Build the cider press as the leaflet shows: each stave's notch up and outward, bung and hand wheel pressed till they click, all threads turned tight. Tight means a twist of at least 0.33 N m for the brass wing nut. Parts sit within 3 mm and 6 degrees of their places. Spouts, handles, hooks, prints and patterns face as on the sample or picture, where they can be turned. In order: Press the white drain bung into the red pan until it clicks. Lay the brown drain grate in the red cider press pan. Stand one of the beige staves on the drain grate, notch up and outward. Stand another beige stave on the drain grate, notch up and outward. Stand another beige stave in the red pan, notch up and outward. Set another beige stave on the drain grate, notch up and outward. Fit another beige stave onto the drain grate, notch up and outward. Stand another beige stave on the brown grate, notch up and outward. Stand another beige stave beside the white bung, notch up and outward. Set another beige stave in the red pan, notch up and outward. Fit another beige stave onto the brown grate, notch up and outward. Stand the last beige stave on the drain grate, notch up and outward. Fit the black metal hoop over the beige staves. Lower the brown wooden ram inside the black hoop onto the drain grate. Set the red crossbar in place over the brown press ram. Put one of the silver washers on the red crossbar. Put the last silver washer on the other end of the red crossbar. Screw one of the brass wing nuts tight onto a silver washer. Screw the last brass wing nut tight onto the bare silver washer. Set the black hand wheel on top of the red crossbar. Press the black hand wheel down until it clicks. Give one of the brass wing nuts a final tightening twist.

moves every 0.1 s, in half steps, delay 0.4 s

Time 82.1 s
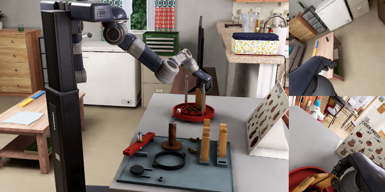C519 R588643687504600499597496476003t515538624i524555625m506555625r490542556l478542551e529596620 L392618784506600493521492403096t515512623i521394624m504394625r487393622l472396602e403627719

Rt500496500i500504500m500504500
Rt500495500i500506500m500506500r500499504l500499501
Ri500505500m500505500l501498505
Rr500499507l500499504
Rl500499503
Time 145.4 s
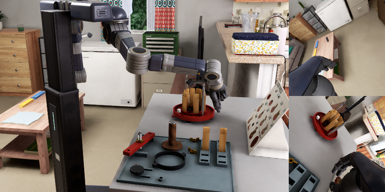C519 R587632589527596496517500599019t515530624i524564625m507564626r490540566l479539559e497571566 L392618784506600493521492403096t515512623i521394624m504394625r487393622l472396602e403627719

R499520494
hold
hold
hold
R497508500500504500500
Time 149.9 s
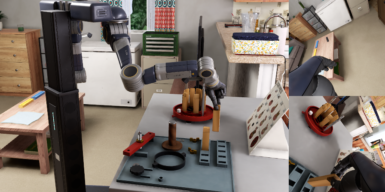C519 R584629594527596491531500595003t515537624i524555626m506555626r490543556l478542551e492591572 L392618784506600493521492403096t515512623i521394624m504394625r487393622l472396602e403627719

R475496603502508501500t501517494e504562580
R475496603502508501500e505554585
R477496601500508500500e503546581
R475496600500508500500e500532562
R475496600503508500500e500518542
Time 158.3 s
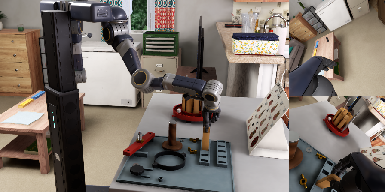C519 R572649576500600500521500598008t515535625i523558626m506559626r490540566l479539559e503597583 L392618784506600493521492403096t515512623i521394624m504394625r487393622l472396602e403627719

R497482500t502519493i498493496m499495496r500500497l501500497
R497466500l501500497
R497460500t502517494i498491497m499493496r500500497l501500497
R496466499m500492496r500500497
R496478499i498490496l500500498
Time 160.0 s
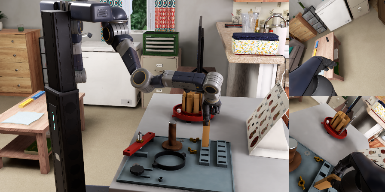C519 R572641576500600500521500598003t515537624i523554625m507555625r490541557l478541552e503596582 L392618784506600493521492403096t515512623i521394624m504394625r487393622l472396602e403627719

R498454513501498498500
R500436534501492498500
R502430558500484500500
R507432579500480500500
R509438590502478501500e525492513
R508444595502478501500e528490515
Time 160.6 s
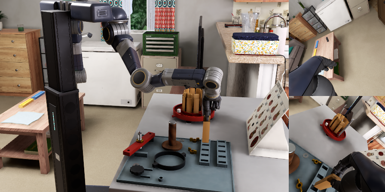C519 R572635578500600500520500598003t515537624i523554625m507555625r490543556l478542551e503596582 L393618784506600493521492403096t515512623i521394624m504394625r487393622l472396602e403627719

R507450596503476500500e531486512
R508454599503476500500e529474501
R508456599500476500500e532458493
R508456599500476500500e536448494
R508456599503476500500e540444499
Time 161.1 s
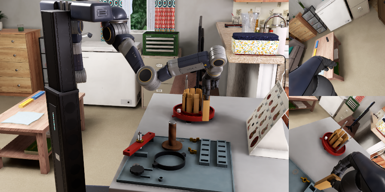C519 R574620599500600500502500600003t515537624i523554625m507555625r490543556l478542551e508595585 L393618784506600493521492403096t515512623i521394624m504394625r487393622l472396602e403627719

R509456600503476500500e548444512
R509456600503476500500e553458533
R509456600503476500500e555468550
R509456597503476500500e557466558
R509456597502476501500e553460563
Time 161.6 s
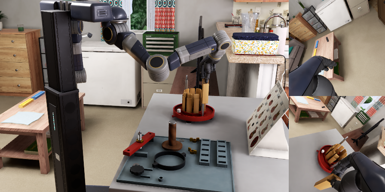C519 R578607628500600501477499597003t515537624i523554625m507555625r490543556l478542551e518583584 L392618784506600493521492403096t515512623i521394624m504394625r487393622l472396602e403627719

R508458599502476501500
R508466602501474498500
R509482600501474498500
R507520586501480498500
R504560567500484500500
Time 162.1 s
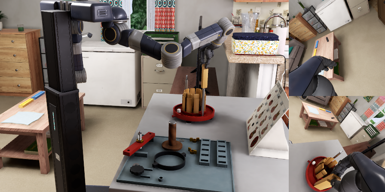C519 R581595656498600502455498589003t515537624i523554625m507555625r490543556l478542551e533572598 L393618784506600493521492403096t515512623i521394624m504394625r487393622l472396602e403627719

R502590536502490501500
R499604512e492542511
R498608499501500498500e487542501
R497604498e487542505
R496602499e488542513
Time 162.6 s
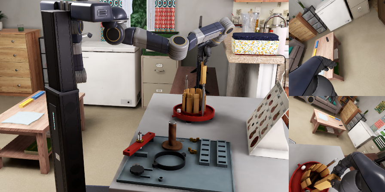C519 R583601679498600502438497579003t515537624i523554625m507555625r490543556l478542551e542567619 L392618784506600493521492403096t515512623i521394624m504394625r487393622l472396602e403627719

R497594500e490534517
R498572499e494522515
R498546499
R497522498
hold
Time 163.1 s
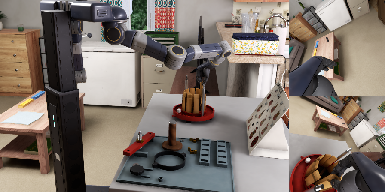C519 R583630679498600503438497578003t515537624i523554625m507555625r490543556l478542551e539579621 L392618784506600493521492403096t515512623i521394624m504394625r487393622l472396602e403627719

R498496499
hold
hold
R497500500
R498502499
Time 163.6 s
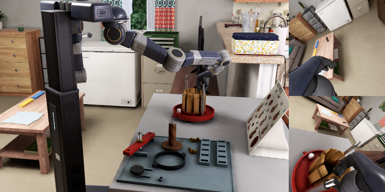C519 R583639679498600503438497578003t515537624i523554625m507555625r490543556l478542551e538583624 L392618784506600493521492403096t515512623i521394624m504394625r487393622l472396602e403627719

R498506499
R497508500
R497510500
R498510499
R498506499
hold
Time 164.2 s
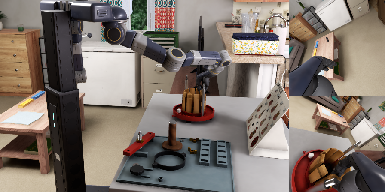C519 R584640679498600503438497578003t515537624i523554625m507555625r490543556l478542551e538583624 L392618784506600493521492403096t515512623i521394624m504394625r487393622l472396602e403627719

hold
R496504499
R496508499t502512496i499493498m499494498
R497506500t501504499i500498499m500498499
R498502499t500499500i500501500m500501500
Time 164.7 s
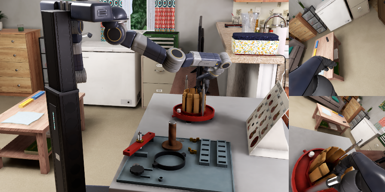C519 R584642679498600503438497578003t515537624i523554625m507555625r490543556l478542551e537583625 L392618784506600493521492403096t515512623i521394624m504394625r487393622l472396602e403627719

R498500499t500498500i499502500m500502500
Rt500497500i500503500m500503500
Rt500496500i500504500m500504500
Rt500495500i500507500m500506500r500498504l500498504
Rt500497500r500499504l500499503
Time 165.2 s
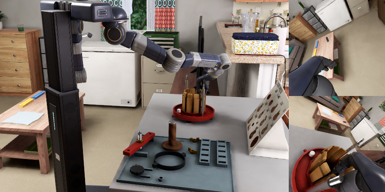C519 R584644679498600503438497578006t515536624i524556626m507556626r490543556l478542551e537584626 L392618784506600493521492403096t515512623i521394624m504394625r487393622l472396602e403627719

Rt500498500r500498507l501498506
R498496499l500499503
R497478498500506500500r500500504l500500503
R497454498502514501500m500501500r500500502l500500502
R495432497503524500500r500500502
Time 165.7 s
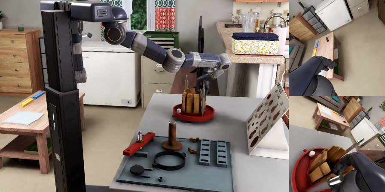C519 R584644679498600503438497578018t515530624i523563626m507563625r490541559l478540554e537584626 L392618784506600493521492403096t515512623i521394624m504394625r487393622l472396602e403627719

R495416494503532500500e489496443
R492420487502536501500r500500502l501500501
R492432484502536501500t500499500
R491448481502536501500l500500501
R491462479502538501500
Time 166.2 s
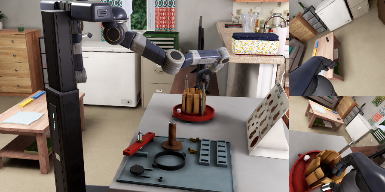C519 R584633679499600504449496586019t515530624i523564626m507564626r490541565l478539558e536584619 L392618784506600493521492403096t515512623i521394624m504394625r487393622l472396602e403627719

R489474475502538501500
R488486469502538501500i500501500m500501500e465520456
R488498469503538500500e461522458
R486506468503536500500
R486510465502536501500
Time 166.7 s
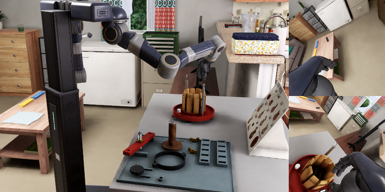C519 R582618674500600505482495598020t515529624i523564626m507564626r490541566l478539559e530586605 L392618784506600493521492403096t515512623i521394624m504394625r487393622l472396602e403627719

R486512465500538500500t500499500
R487512466501538498500
R486512465503536500500
R486512465502536501500
R484510467500538500500i500501500m499501500e452524485
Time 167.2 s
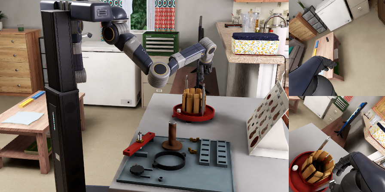C519 R579619665501600507517493598021t515529624i523565626m507565626r490541566l478539559e519593594 L392618784506600493521492403096t515512623i521394624m504394625r487393622l472396602e403627719

R486510468501538498500e451524487
R487512466501536498500
R486512465501536498500
R486512465501536498500t500499501
R484512467500536500500t500499501e451542531
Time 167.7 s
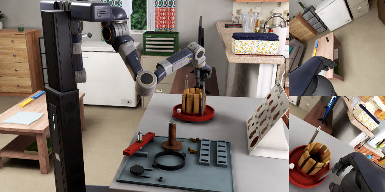C519 R576622657504600507548492588022t515528624i523565626m507565626r490541566l478539559e505602589 L392618784506600493521492403096t515512623i521394624m504394625r487393622l472396602e403627719

R486512468500538500500t500499500e452554554
R487510466501538498500e451556568
R487510466500538497500i500501500m500501500e454550575
R486512465498536499500e458542578
R484512467500536500500t500499500e461534578
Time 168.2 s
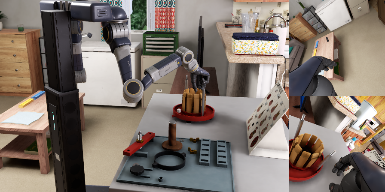C519 R573626647508599506577490563024t515527625i523566626m506566626r490541566l478539559e491611592 L392618784506600493521492403096t515512623i521394624m504394625r487393622l472396602e403627719

R486512465500538500500e462526576
R487512466498538499500e466518572
R487514466500536497500e467514563
R487512466500536497500i500501500e470510552
R486512465498538499500e472504542
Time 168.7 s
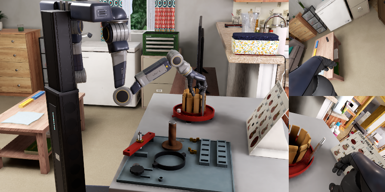C519 R570629639511599504593488535025t515527624i523567626m506567626r490541566l478539559e478624612 L392618784506600493521492403096t515512623i521394624m504394625r487393622l472396602e403627719

R486512465498538499500
R487512466500538497500
R487512466500536497500t500499500m500501500
R488512465498536499500
R488512465500538500500
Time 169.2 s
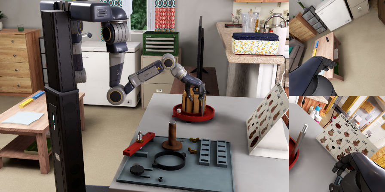C519 R566633628513599499599487497026t515526624i523568626m506567626r490541566l478539559e469627628 L392618784506600493521492403096t515512623i521394624m504394625r487393622l472396602e403627719

R487512466501538498500
R487512466500538497500i500501500m500501500
R487512466498536499500
R489512467498536499500
R487512466498538499500
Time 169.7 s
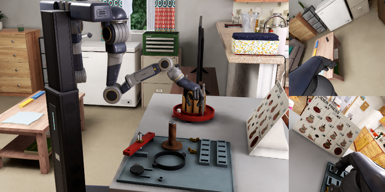C519 R563636619513599494592486463027t515525624i523568626m506568626r490541566l478539559e464627634 L392618784506600493521492403096t515512623i521394624m504394625r487393622l472396602e403627719

R487512466498538499500t500499500
R488512465498538499500
R488512465498536499500
R488512465498536499500
R487512466500538500500i500501500m500501500
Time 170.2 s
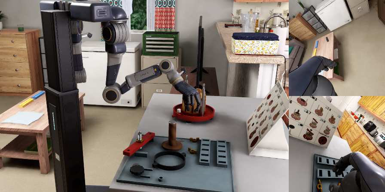C519 R560640611512599489575484436028t515525624i523569626m506569626r490541566l478539559e463627635 L392618784506600493521492403096t515512623i521394624m504394625r487393622l472396602e403627719

R488512465500538500500
R488512465498538499500t501499500
R487512466498538499500
R488512465497536500500e529496469
R490512466499536502500
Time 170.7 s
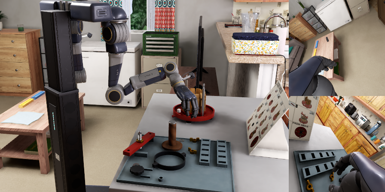C519 R557643601509598485548482414029t514525624i523569626m506569626r490541566l478539559e467627631 L392618784506600493521492403096t515512623i521394624m504394625r487393622l472396602e403627719

R488512465500538500500i500501500
R487512466498538499500
R487512466497538500500
R488512465499536502500
R488512465500536500500t500499500m500501500
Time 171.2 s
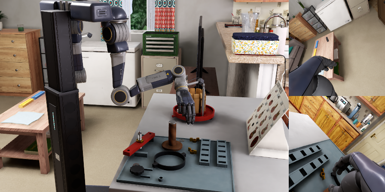C519 R554647591502598481511481403031t515524624i523570626m506570626r490541566l478539559e474626624 L392618784506600493521492403096t515512623i521394624m504394625r487393622l472396602e403627719

R488512465500536500500
R489510467498534499500
R492506480498522499500
hold
hold
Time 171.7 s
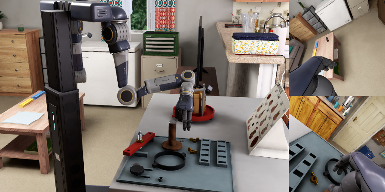C519 R551651582495598480477479405032t515524624i523570626m506570626r490541566l478539559e483624618 L392618784506600493521492403096t515512623i521394624m504394625r487393622l472396602e403627719

hold
R493504485500516500500
R489510470499532502500t500499500
R490516466499538502500
R490518466500538500500
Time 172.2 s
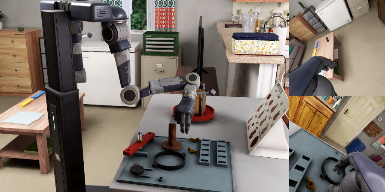C519 R550652578493598480464479409032t515523624i523570626m506571626r490541566l478539559e487623616 L392618784506600493521492403096t515512623i521394624m504394625r487393622l472396602e403627719

R489522467500536500500
R489528470499536502500i500501499m500501499
R490536473499536502500
R492542477499532502500i500501500m500501500
R495542487500524500500
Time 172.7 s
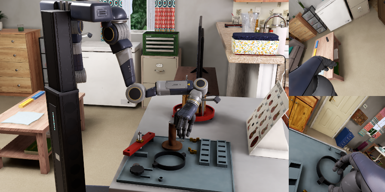C519 R548656571486597482439478424033t515522624i523570626m506571626r490541566l478539559e494620613 L393618784506600493521492403096t515512623i521394624m504394625r487393622l472396602e403627719

R496534495498516499500
R496520499500508500500
hold
hold
hold
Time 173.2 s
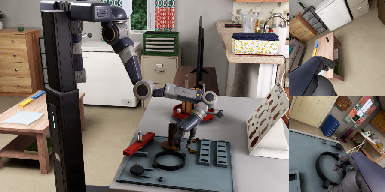C519 R546666565480597486421476444034t515522624i523572625m506572625r490541566l478539559e503615610 L393618784506600493521492403096t515512623i521394624m504394625r487393622l472396602e403627719

R500510500
R500520500498498499500
R500524500
R497522500t500504500i500495500m500495500
R498514499t500505500
R498508499i500494500m500495500
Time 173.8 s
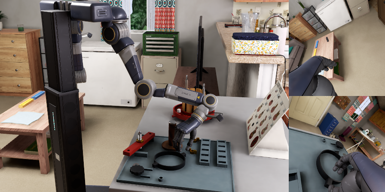C519 R546669565480597487419476446034t515522624i523572626m506572625r490541566l478539559e505614610 L392618784506600493521492403096t515512623i521394624m504394625r487393622l472396602e403627719

Rt500504500i500494500m500495500
Rt500504500i500494500m500495500
Rt500504500i500499500m500495500
R497500500t499500500i500498500m500499500
Rt501511497i499493498m500495498r500500498l501500499
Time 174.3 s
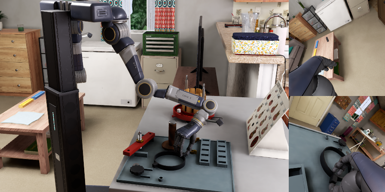C519 R546674565480597486420476445025t515527624i523567626m506567625r490541566l478539559e506614611 L392618784506600493521492403096t515512623i521394624m504394625r487393622l472396602e403627719

Rt502523492i498487496m500489495r500500497l501500497
Rt503531488i498483494m499485493
Ri498484494m499486493r500500497
R498496499t503530488i498483494m499485493r500500497l500500498
R498486499l500500498
R498474499r500500497l500501498
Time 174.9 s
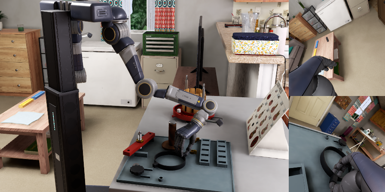C519 R546674565480597486420476445018t515529624i523563626m506563626r490541565l479539558e506614611 L392618784506600493521492403096t515512623i521394624m504394625r487393622l472396602e403627719

R497464500
R497460500r500500497l500501498
R497464500
R497472500
R497484500t504530488r499501498l500501498
hold
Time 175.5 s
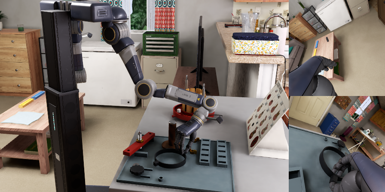C519 R546670565481597486420476445017t515530624i525562626m506563625r490540560l479540554e505615611 L393618784506600493521492403096t515512623i521394624m504394625r487393622l472396602e403627719

hold
Rr500502499
hold
R500486500500496500500
R500466500500490500500
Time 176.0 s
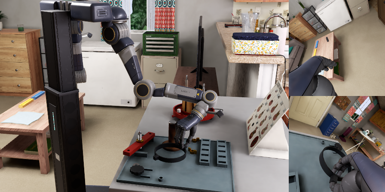C519 R546664565481597486420476445017t515530624i525562626m506563625r490541557l478542551e504615611 L392618784506600493521492403096t515512623i521394624m504394625r487393622l472396602e403627719

R499442504500482500500e489518536
R497418510500474500500e489524563
R496410516499468502500e486520561
R495412524499464502500e481516543
R496424529500462500500t505530488i496483493e476516530
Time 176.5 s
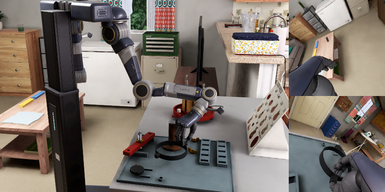C519 R546660565482597486423477441017t515530624i525562626m506563625r490543556l478542551e503616611 L393618784506600493521492403096t515512623i521394624m504394625r487393622l472396602e403627719

R498438533500464500500e475514521
R501450540499464502500
R502458548499462502500
R503468554500462500500
R504478557501464498500
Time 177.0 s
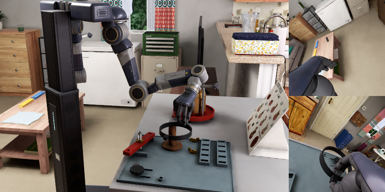C519 R546638571488598481445478419017t515530624i523562626m506563625r490543556l478542551e498621624 L392618784506600493521492403096t515512623i521394624m504394625r487393622l472396602e403627719

R502484558500464500500
R502486558500462500500
R503486561500462500500
R503486561502464501500
R504488560502464501500
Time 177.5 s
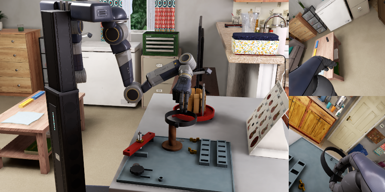C519 R548629585495598479476478405017t516530624i522562626m506562625r490543556l478542551e490624628 L392618784506600493521492403096t515512623i521394624m504394625r487393622l472396602e403627719

R504488560501464498500
R502486558501464498500
R502486558500462500500
R504486560500462500500
R503486561502464501500
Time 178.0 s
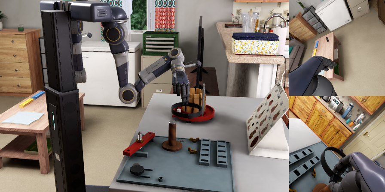C519 R549626602502598479511479403017t516530624i522562626m506562625r490543556l478542551e482626630 L392618784506600493521492403096t515512623i521394624m504394625r487393622l472396602e403627719

R504486560502464501500
R504488560500462500500
R502488558501462498500
R502486558503464500500
R502486558502464501500t503530488
